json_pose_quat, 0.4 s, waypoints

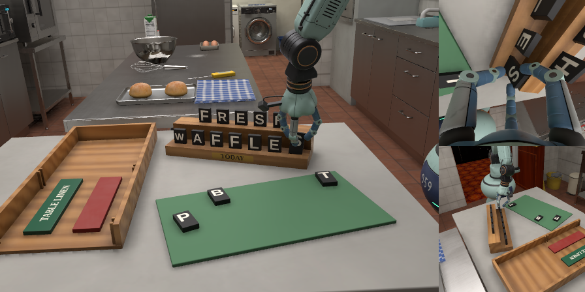R 370 -189 81, -6 -29 -96, -38 -88 29, 33, tips 0 -21 145, 24 11 146, -24 11 146. Base. Camera 596 841 481, -2 -93 -37, -100 4 -4
{"arm": {"position": [0.370, -0.189, 0.081], "rotation": [0.149, 0.969, -0.198, 0.002], "gripper": 0.033, "thumb": [0.000, -0.021, 0.145], "index": [0.024, 0.011, 0.146], "middle": [-0.024, 0.011, 0.146]}, "base": [0.000, 0.000, 0.000]}

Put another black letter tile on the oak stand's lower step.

{"arm": {"position": [0.377, -0.180, 0.071], "rotation": [0.180, 0.964, -0.196, -0.030], "gripper": 0.019, "thumb": [0.000, -0.022, 0.145], "index": [0.017, 0.010, 0.145], "middle": [-0.018, 0.011, 0.145]}}
